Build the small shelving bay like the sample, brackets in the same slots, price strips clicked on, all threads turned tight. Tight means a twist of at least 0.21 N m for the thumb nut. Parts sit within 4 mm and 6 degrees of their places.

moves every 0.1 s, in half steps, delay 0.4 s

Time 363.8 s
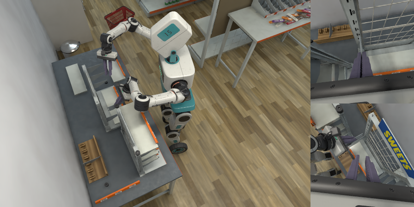C557 R412806509492594466403501524020e453765594 L419860476445580475459500591002e477774428

L500500500
hold
L500498500
L496496499
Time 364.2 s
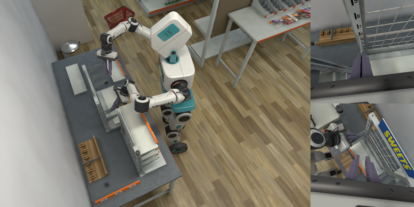C557 R412806509492594466403501524020e453765594 L414862472445579474457500590002e477776427

L492496497
L491496496
L489496495498500499500
L489498495
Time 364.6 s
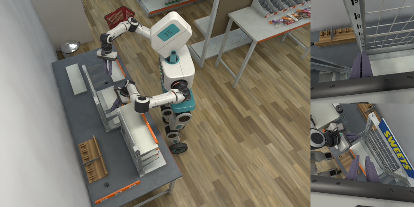C557 R412806509492594466403501524020e453765594 L414862471444578474457500590002e477776426

L491500496
L491500496
L493500496
L497504498
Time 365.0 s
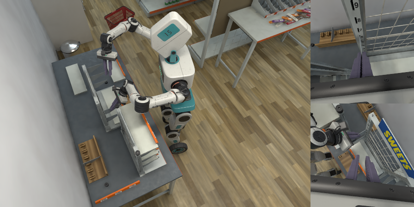C557 R412806509492594466403501524020e453765594 L412861470444578473457501590002e477776426

L500508500
L500510500
L500510500
L500508500
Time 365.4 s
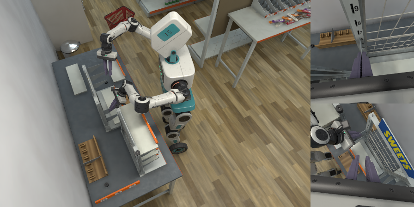C557 R412806509492594466403501524020e453765594 L410861470444578473457501590002e477776426

hold
hold
hold
L500502500501500498516
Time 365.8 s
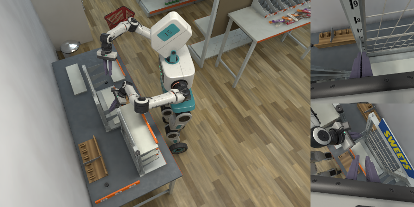C557 R412806509492594466403501524020e453765594 L410863470444578473457501590002e476777426

hold
hold
hold
hold
hold
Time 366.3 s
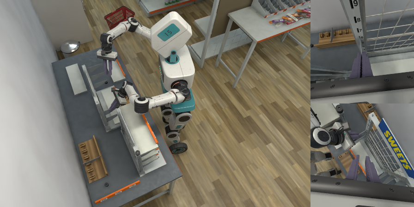C557 R413806509492594466403501524020e453765594 L410863470444578473457500590002e476778426

R502532504502496501500 L511480505e506482502
R503566509506490502500 L524460511e511470502
R504588515508486503500 L528452516e512468503
R506596516509484504506 L528454516498498499500
R505600518512482503500 L530450520498492499500
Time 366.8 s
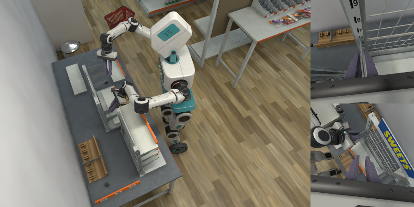C557 R413806509492594466403501524020e453765594 L410863470444579473457500590018e476778426

R506600516512480503511 L533446522498488496500
R505600518512478503500 L542440513498488496500
R505598518512478503515 L551434503498492499500
R506598516512478503500 L557432495500500500500
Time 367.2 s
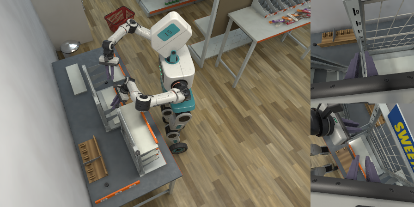C557 R414824512493595471401498515020e450772598 L415854473444578473457501590018e479771427

R508600517512478501500e490532493 L559436494500506500500e546460471
R506600516512478501500 L555444501502510501500
R505598518512478501500 L546454507502510501500
R505598518512478501500 L534466506502506501500
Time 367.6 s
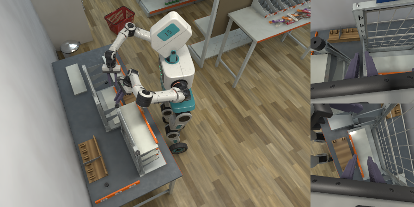C557 R415846516495598479400495498035e447780599 L425841476448579468450503587018e482763429

R506600516512478501500 L523476506
R504600515512480501500 L512486503
R504596515510480499500
R504588512510482499500
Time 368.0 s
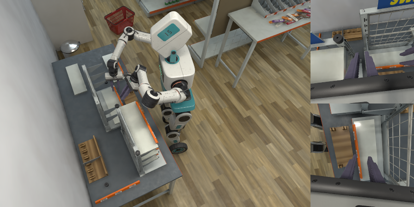C557 R416868519497599488402495481035e445789597 L437828476445579472456501590018e491757424

R503578509507486500500
R501558506504490501500
R499540504 L500500500500502500500
R502520501500498500500
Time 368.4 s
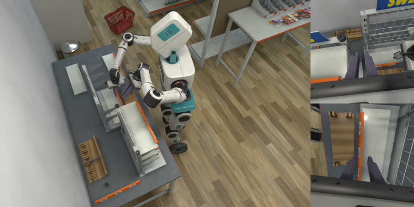C557 R417890523499600496407498465035e443799592 L440825476444578473457500590018e493755423

R500506500
hold
hold
R500518500
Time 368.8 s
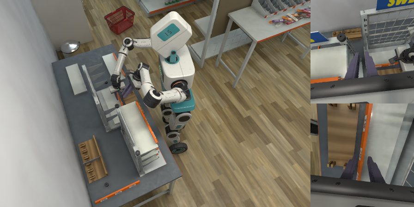C557 R418903524499600500410499457035e443806589 L440825476444579473457501590018e493755423

R502538501
R502544501
R500538500
R500530500
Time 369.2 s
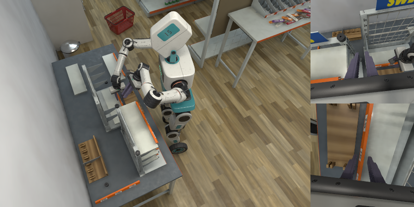C557 R418905524499600500410499457035e443807589 L440825476444579473458500591018e493755423

R500522500
R500512500
hold
hold
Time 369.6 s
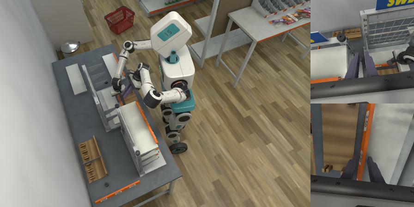C557 R418914524500600500410500457035e444812587 L440825476444579473458500591018e493755423

R500500500500500500465
hold
hold
hold
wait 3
